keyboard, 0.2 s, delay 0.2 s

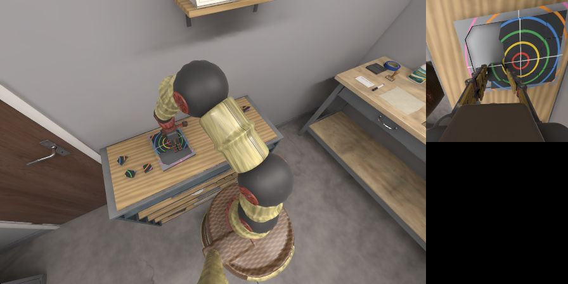R -214 798 455, 0 100 0, -44 0 90, 49. Base. Camera 870, 0 86 51, 100 0 0

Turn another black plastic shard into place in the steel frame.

> f5 x6
